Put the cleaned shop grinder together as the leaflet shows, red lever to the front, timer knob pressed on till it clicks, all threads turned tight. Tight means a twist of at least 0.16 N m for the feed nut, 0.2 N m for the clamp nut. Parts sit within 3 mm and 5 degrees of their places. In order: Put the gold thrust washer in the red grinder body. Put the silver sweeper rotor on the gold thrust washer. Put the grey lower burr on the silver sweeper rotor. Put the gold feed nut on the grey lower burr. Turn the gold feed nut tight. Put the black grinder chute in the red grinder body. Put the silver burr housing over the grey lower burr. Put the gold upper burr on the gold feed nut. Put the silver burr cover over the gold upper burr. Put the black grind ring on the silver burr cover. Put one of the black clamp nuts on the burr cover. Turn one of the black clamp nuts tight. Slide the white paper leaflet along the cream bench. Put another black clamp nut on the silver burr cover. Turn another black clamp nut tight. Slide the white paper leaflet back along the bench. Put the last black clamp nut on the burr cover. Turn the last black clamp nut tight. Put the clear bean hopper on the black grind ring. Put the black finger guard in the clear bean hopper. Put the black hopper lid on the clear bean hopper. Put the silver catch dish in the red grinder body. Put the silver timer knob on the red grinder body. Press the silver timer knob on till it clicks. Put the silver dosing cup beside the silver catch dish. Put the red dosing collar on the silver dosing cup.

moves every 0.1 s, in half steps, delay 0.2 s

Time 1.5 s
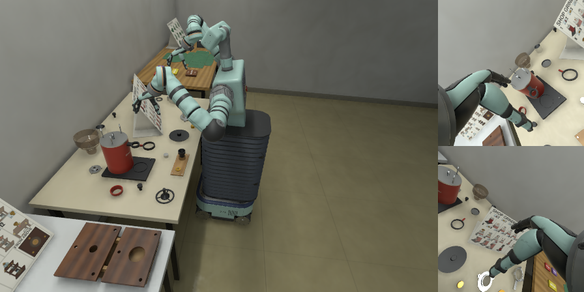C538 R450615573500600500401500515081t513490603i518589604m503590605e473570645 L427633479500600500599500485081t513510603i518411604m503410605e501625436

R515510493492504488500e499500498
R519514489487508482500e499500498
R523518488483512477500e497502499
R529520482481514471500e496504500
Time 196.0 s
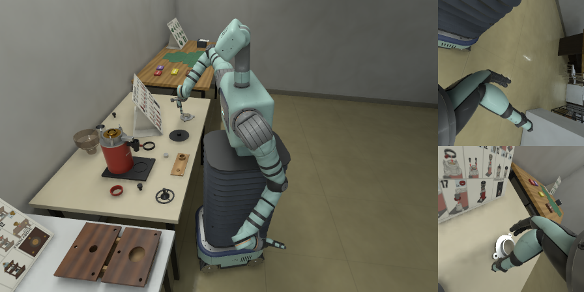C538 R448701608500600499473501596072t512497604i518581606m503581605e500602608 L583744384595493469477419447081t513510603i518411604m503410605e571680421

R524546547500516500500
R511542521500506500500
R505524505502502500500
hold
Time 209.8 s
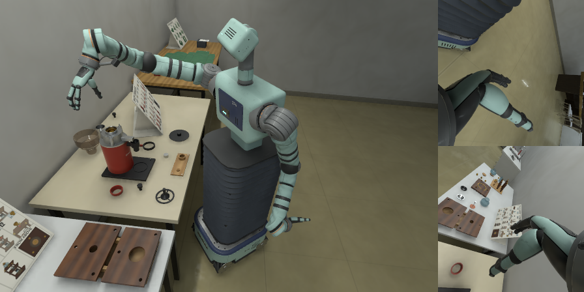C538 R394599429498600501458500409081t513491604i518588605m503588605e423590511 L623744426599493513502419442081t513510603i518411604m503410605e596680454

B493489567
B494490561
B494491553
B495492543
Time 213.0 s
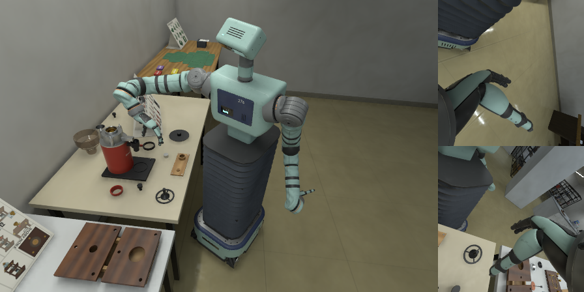C538 R437647451499600498589500455081t513491604i518588605m503588605e408625528 L637744465590493544521419446081t513510603i518411604m503410605e603680483

R490526563502462501500
R489524562502462501500
R490522560503462500500
R487522558503462500500
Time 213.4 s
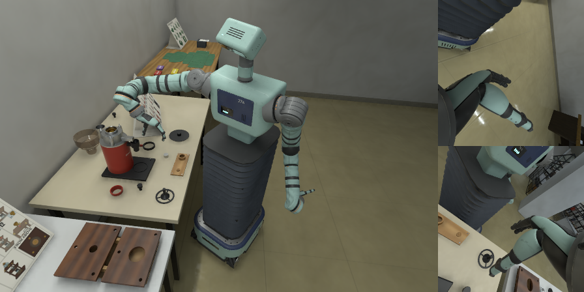C538 R435654465500600497598500482081t513491604i518588605m503588605e409626537 L637744465590493544521419446081t513510603i518411604m503410605e603680483

R485522556502462501500
R485522556502462501500
R485520556502462501500e505478526
R483520555502462501500e502450527
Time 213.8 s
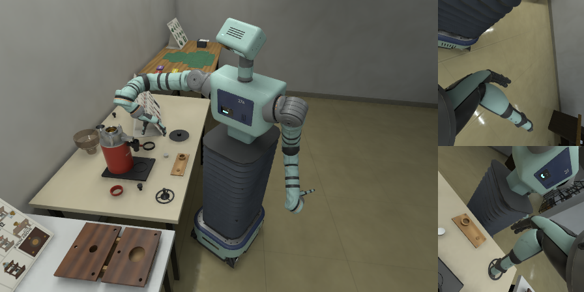C538 R431659477500600498599500511081t513491604i518588605m503588605e411624544 L637744465590493544521419446081t513510603i518411604m503410605e603680483

R483520552502464501500e502440521
R483518550502464501500e504458518
R483518550502462501500e505476516
R483520550502462501500
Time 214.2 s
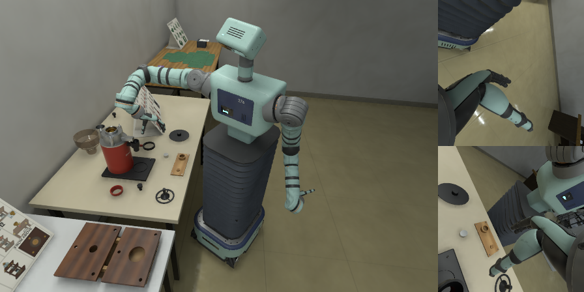C538 R427664489500600498592500538081t513491604i518588605m503588605e411614549 L637743465590493544521419446081t513510603i518411604m503410605e603680483

R482520547500464500500
R483518545500464500500
R483520545502464501500
R485520544502464501500
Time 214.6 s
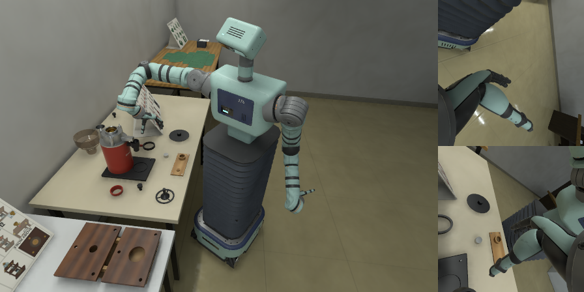C538 R423670500501600498578500563081t513491604i518588605m503588605e413612553 L637743465590493544521419446081t513510603i518411604m503410605e603680483

R483520542500462503500
R481520541500462503500
R483522540502464501500
R484522538502464501500
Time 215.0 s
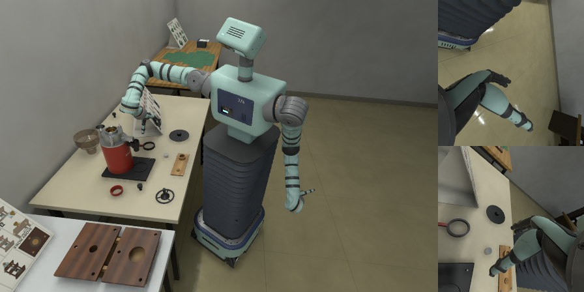C538 R418675509501600499556501583081t513491604i518588605m503588605e415612557 L637744465590493544521419446081t513510603i518411604m503410605e603680483

R484522538502464501500
R484524538500464503500
R485524536499464502500
R485524534500464500500e515518526
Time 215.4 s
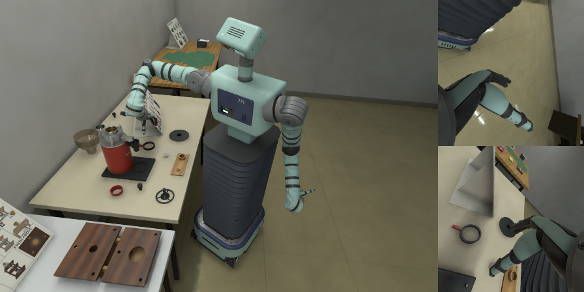C538 R414681518501600499531500595081t513491604i518588605m503588605e417613561 L637744465590493544521419446081t513510603i518411604m503410605e603680483

R486526532502464501500e515520524
R487528530500464503500e518522526
R487528528500462503500
R488532526500462503500
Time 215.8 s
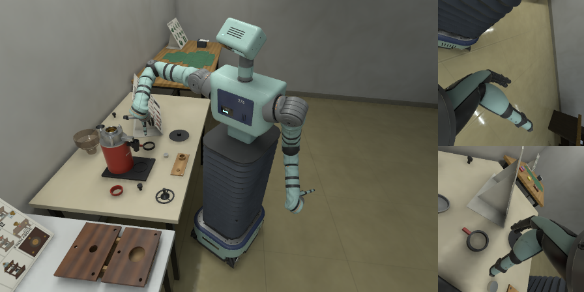C538 R410688525501600500503500600081t513491604i518588605m503588605e421616567 L637743465590493544521419446081t513510603i518411604m503410605e603680483

R490532523499464502500
R492532521499464502500
R491534518500464503500
R494536515500464503500
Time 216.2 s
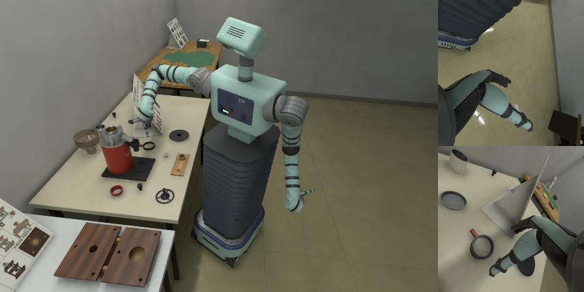C538 R408695531501600499474501597081t513491604i518588605m503588605e427625574 L637744465590493544521418446081t513510603i518411604m503410605e603680483

R496536512500464503500
R496538505499464502500e502490507
R498538499499466502500e442410461
R499536502500472500500e427396434
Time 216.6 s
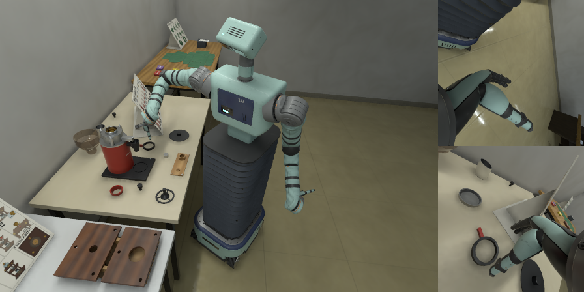C538 R406704533500600500448500586081t513491604i518588605m503588605e432630579 L637744465590494544521418446081t513510603i518411604m503410605e603680483

R496532509500478500500e444422435 Le499500502
R496536509498484499500e465466451 Le500498500
R498536506498490499500e482500471
R502524504e491508486
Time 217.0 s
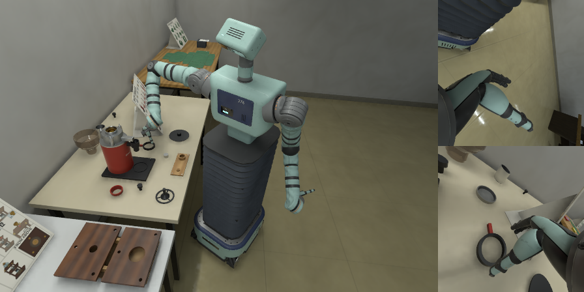C538 R405714535500600500433500575081t513491604i518588605m503588605e420615566 L637743465590493544521419446081t513510603i518411604m503410605e602680483

R502504501500498500500
hold
hold
hold
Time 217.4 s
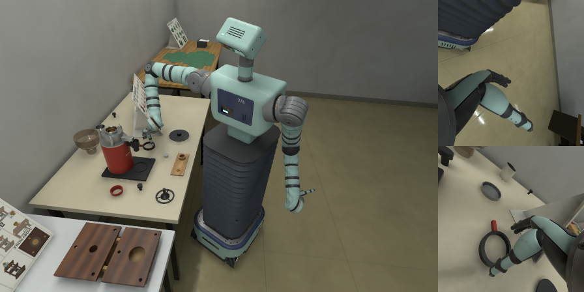C538 R405717535500600500432500573081t513491604i518588605m503588605e419616564 L637744465590493544521418446081t513510603i518411604m503410605e603680483

hold
R503498500
R502498497
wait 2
R501498498500502500500
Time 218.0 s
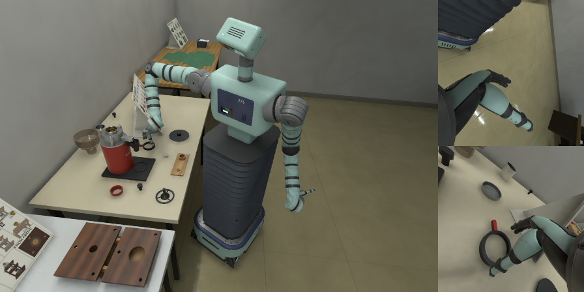C538 R405717535500600500432500573081t513491604i518588605m503588605e419617564 L637744465590493544521418446081t513510603i518411604m503410605e603680483

R499508494
R497520490500502500500
R500526493
R502524497
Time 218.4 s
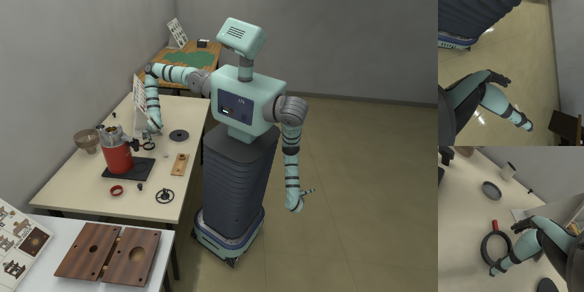C538 R405719534500600500432500574081t513491604i518588605m503588605e418620563 L637744465590493544521419446081t513510603i518411604m503410605e603680483

R501512498
hold
hold
Rt500504501i500493501m500495500
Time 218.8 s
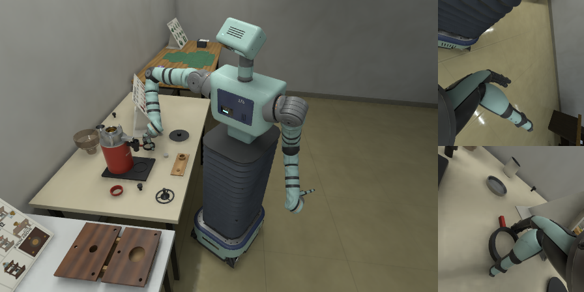C538 R405723533500600500433500574081t513491604i518588605m503588605e418623562 L637744465590493544521418446081t513510603i518411604m503410605e603680483

R500498500
Rt500505501i500494501
Rt500506500i500496500m500495500
Ri500496500m500495500
Rt500504500i500499500m500495500
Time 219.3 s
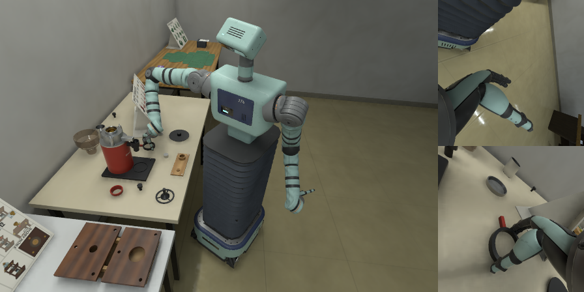C538 R404723533500600500433500574074t513496605i518581606m503585605e418623562 L637744465590493544521419446081t513510603i518411604m503410605e603680483

Rt500498500i500502500m500494500
hold
Rm500494500
Rt500505500i500498500m500499500
Rt500511502i500494501m500498501
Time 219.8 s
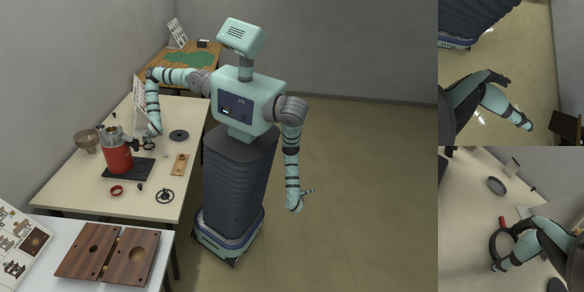C538 R405723533500600500433500574073t513495604i518582605m503579605e418624562 L637744465590493544521419446081t513510603i518411604m503410605e603680483

Rt500517501i500491501m500497500
Ri500492501m500495500
Rm500494500
R502492501500506500500t500512501i499492501
R502482501500516500500
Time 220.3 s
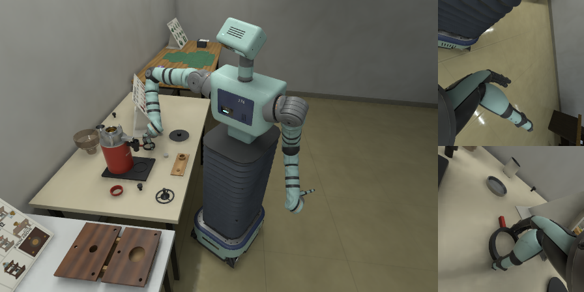C538 R405723533500600500433500574068t513499605i518579606m503580605e418624562 L637744465590493544521419446081t513510603i518411604m503410605e603680483

R501474498500524500500
R502468497500530500500
R508468496500534500500
R512470497500536500500
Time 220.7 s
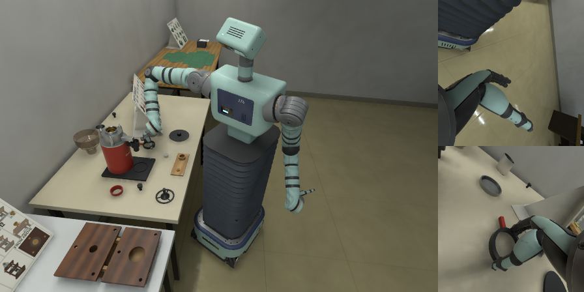C538 R405720533500600500444500583068t513499605i518579606m503579605e418621562 L637743465590493544521418446081t513510603i518411604m503410605e603680483

R518474496500536500500
R525480494501536498500
R528482493501536498500
R528482493500536500500
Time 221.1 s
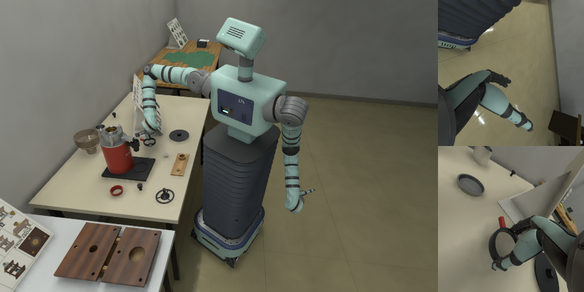C538 R408714533500600499469501595068t513499605i517579606m503579605e417618560 L637744465590493544521419446081t513510603i518411604m503410605e603680483

R528482493500536500500
R528480493501536498500
R528478493501536498500
R526478492500536500500
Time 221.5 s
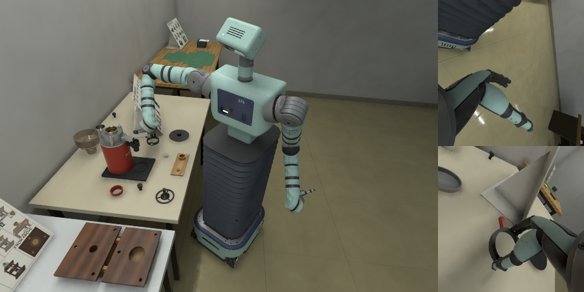C538 R414711531500600499497500600068t513499605i517579606m503579605e416617559 L637744465590493544521419446081t513510603i518411604m503410605e603680483

R527478491500536500500
R530478490501534498500
R528476489501534498500
R528474489500536500500
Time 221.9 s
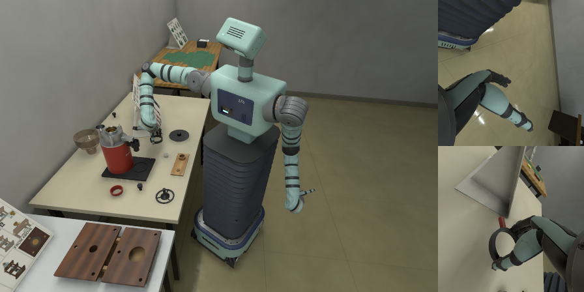C538 R420706529500600500524500597068t513499605i518579606m503579605e416614559 L637744465590493544521419446081t513510603i518411604m503410605e603680483

R528472489500536500500
R528472486498536499500
R526470485498536499500
R528470483501536498500
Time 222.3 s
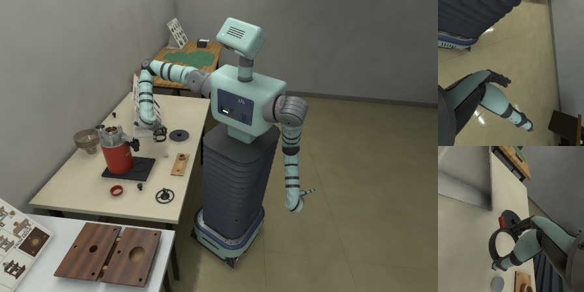C538 R426701527499600500550500587068t513499605i517579606m503579605e416610559 L637744465590493544521419446081t513510603i518411604m503410605e603680483

R528468483501536498500
R526466482498536499500
R526464479498536499500
R525464477500536500500
